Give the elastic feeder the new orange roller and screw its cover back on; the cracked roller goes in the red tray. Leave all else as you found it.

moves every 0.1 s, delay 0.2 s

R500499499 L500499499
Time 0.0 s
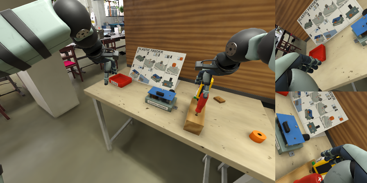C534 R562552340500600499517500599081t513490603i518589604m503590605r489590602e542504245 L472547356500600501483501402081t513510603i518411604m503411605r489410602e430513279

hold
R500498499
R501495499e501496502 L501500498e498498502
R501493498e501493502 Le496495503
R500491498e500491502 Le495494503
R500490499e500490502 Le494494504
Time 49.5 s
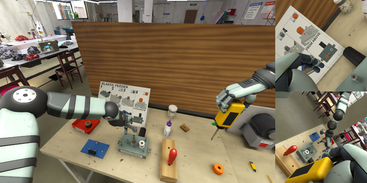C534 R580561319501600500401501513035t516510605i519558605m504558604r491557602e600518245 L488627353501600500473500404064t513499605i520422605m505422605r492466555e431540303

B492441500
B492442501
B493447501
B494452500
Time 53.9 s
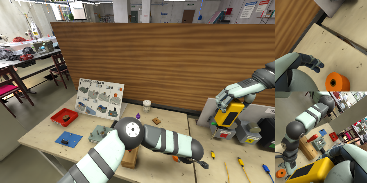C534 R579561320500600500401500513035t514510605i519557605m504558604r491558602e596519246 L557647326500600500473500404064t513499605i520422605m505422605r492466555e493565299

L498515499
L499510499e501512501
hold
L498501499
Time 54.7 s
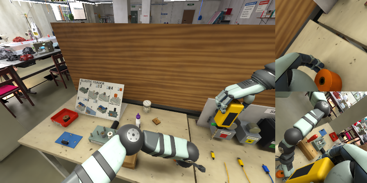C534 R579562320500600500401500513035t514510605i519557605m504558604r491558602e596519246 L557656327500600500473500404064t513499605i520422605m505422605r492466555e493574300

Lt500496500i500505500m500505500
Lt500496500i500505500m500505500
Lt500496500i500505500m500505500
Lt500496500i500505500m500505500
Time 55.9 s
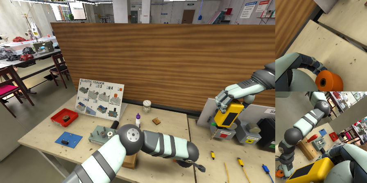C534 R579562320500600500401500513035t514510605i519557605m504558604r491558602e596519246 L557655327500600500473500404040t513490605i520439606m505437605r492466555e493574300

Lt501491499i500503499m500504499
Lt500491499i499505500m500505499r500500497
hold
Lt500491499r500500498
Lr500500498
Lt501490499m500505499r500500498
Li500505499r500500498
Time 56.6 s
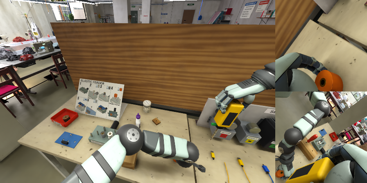C534 R579562320500600500401500513035t514510605i519557605m504558604r491558602e596519246 L557655327500600500473500404037t513488605i520439606m505437605r492466552e493574300

Lr500500498
L498498499t500489499r500499498
L498492499m500506499
L498483499
L496474500
L492468500t501488498i499505499m500506498r500499499
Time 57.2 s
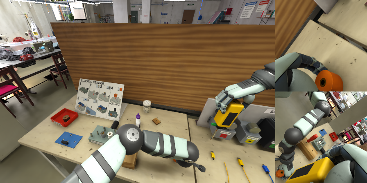C534 R579562320500600500401500513035t514510605i519557605m504558604r491558602e596519246 L557654327500600500473500404037t513488605i520439606m505437605r492466548e493573300

L481466502
L469466505
L461466508r499499499
L458467508e463463508
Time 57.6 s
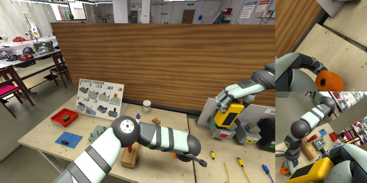C534 R579562320500600500401500513035t514510605i519557605m504558604r491558602e596519246 L553643327500600500473500404037t513488605i520439606m505438605r492465547e488565303

L457468508e462459502
L457468507500500500500
L457467507
L457467508
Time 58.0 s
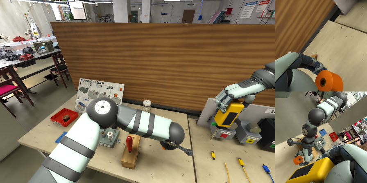C534 R579561320500600500401500513035t514510605i519557605m504558604r491558602e597519246 L537628331500600500473500404037t513488604i520439606m505438605r491464547e473549306

L457467508e456473493
L457468508e457475489
L462471506
Rt505546483 L467475505500500500500
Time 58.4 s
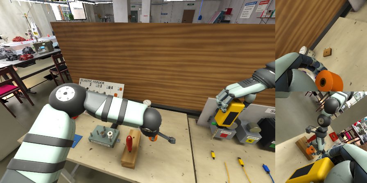C534 R579561320500600500401500513035t514510605i519557605m504558604r491558602e597519246 L519615335500600500473500404037t513488604i520439606m505438605r491464547e453538306

L476481504
L483488503
L491494501
hold
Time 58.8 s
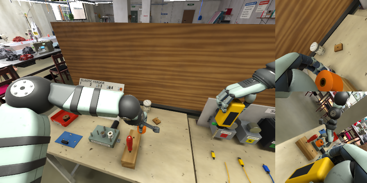C534 R580561320500600500401500513035t515509605i519557605m504557604r491558602e597519246 L506604338501600500473500404037t513488604i520439606m505438605r491464547e439532302

hold
Rt502546483m501486494
hold
B500503500
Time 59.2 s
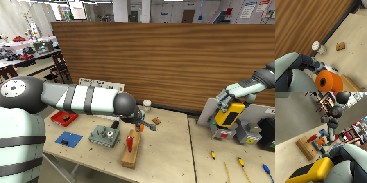C534 R580561320500600500401500513035t516509605i519557605m504557604r491557602e597519246 L503603338500600500473500404037t513488604i520439606m505438605r491464547e436532301

Rm499487495 B502513500
B504527500
B506540500
B507551501
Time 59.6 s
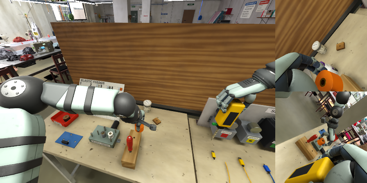C534 R579561320500600500401500513036t516509605i520557605m506557604r491558602e595519246 L503603338500600500473500404037t513488604i520439606m505438605r491464547e435532301

B508558501
B509562501
B509562500
B508558500
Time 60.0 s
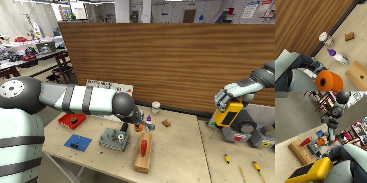C534 R578561320500600500401500513036t516509605i520557605m505558605r491558602e596518246 L502603338500600500473500404037t513488604i520439606m505438605r491464547e435532301

Rt501546483 B507551500
B506541500
B504529500
B502515500
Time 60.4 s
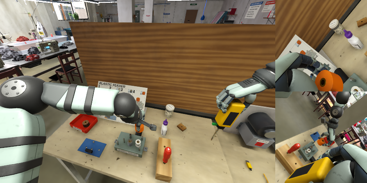C534 R580561320500600500401500513036t515509605i520557605m505558605r491558602e598519245 L504603338501600500473500404037t513488604i520439606m505438605r491464547e437532300

hold
hold
hold
hold
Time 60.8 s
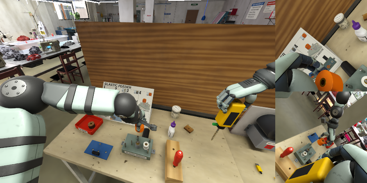C534 R580561319501600500401501513036t514510605i520557605m505558605r491558602e599519245 L505603338501600500473500404037t513488604i520439606m505438605r491464547e439532300

hold
hold
hold
hold
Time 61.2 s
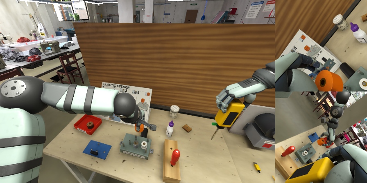C534 R579561320500600500401500513036t514510605i520557605m505558605r491558602e596519246 L503603338500600500473500404037t513488604i520439606m505438605r491464547e436532301

hold
hold
L495506500
L489514501
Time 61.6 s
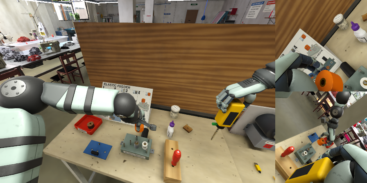C534 R580561320500600500401500513036t514510605i520557605m505558605r491558602e597519246 L504603338500600500473500404037t513488604i520439606m505438605r491464547e436532301

L484524502
L480532503
L477537503
L477539503
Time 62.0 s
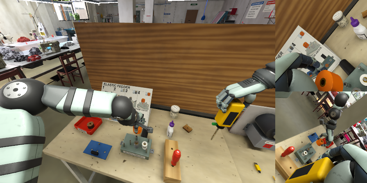C534 R580561320500600500401500513036t514510605i520557605m505558605r491558602e597519246 L500609339500600500473500404037t513488604i520439606m505438605r491464547e434535302

L483534502e489525509
L489529501
L495522500
L498517499
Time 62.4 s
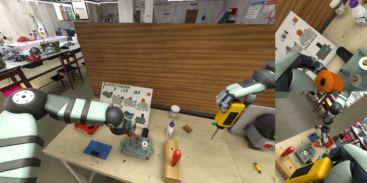C534 R580561320500600500401500513036t514510605i520557605m505558605r491558602e597519246 L492625341500600500473500404037t513488604i520439606m505438605r491464547e428544306

L499509498
hold
hold
hold
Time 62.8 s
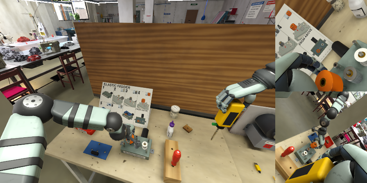C534 R580561320500600500401500513036t514510605i520557605m505558605r491558602e597519246 L491632341500600500473500404037t513488604i520439606m505438605r491464547e427549307

hold
L500501500
L500503502
L499504501
L499504499
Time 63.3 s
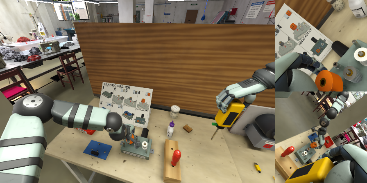C534 R580561320500600500401500513036t514510605i520557605m505558605r491558602e597519246 L491633341500600500473500404037t513488604i520439606m505438605r491464547e427549308

L499504499
L499504499
L499504499
L499504499
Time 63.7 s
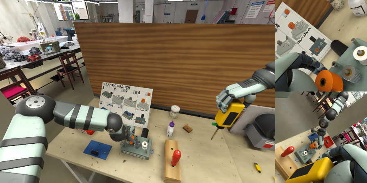C534 R580561320500600500401500513036t514510605i520557605m505558605r491558602e597519246 L491635342500600500473500404037t513488604i520439606m505438605r491464547e428551308

L499504499
L499504498
L499505498
Rt504546483r500494498 L499505499
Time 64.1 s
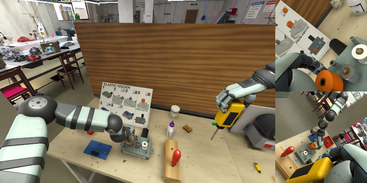C534 R580561320500600500401500513036t514510605i520557605m505558605r491558602e597519246 L491637342500600500473500404037t513488604i520439606m505438605r491464547e428552309

L499504499
L499504499
L499504498
L499504498
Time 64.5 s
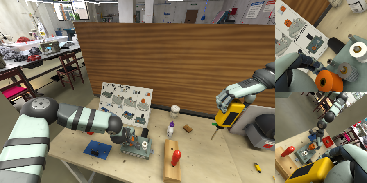C534 R580561320500600500401500513036t515510605i520557605m505558605r491558602e597519246 L491639342500600500473500404037t513488604i520439606m505438605r491464547e428553309

L499504499
L499505499
L499504499
L499504499
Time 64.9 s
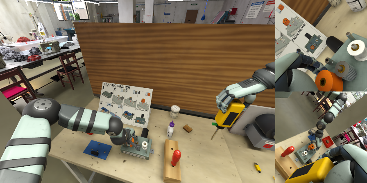C534 R580561320500600500401500513036t515510605i520557605m505558605r491558602e597519246 L491641342500600500473500404037t513487604i520439606m505437605r491464547e428555310

L499504499
L499504499
L499504499
L499504498
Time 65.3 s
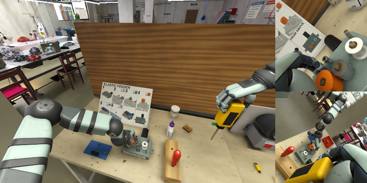C534 R580561320500600500401500513036t515510605i520557605m505558605r491558602e597519246 L491644342500600500473500404037t513488604i520439606m505437605r491464547e429556310

L499503498
hold
hold
hold
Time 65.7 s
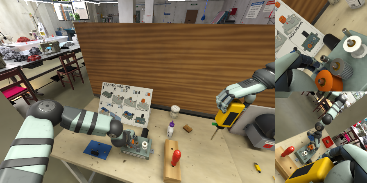C534 R580561320500600500401500513036t515510605i520557605m505558605r491558602e597519246 L491645342501600500473500404037t513488604i520439605m505438605r491464547e429557311

L499499499500500500500
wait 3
L499499499
hold
Rt502546483r500495499
hold
Lt501491499m500505499
L499501499t500497500i500502500m500502500
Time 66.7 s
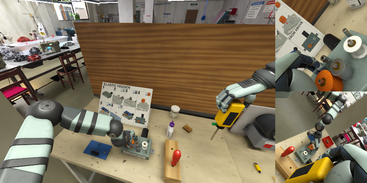C534 R580561320500600500401500513036t515510605i520557605m505558605r491558602e597519246 L491645342500600500473500404037t513488604i520439605m505438605r491464547e429557310

L499502498t500501500i500499500m500499500
L499502498500500501500
Li500499500m500499500
Lt500501500i500499500m500499500
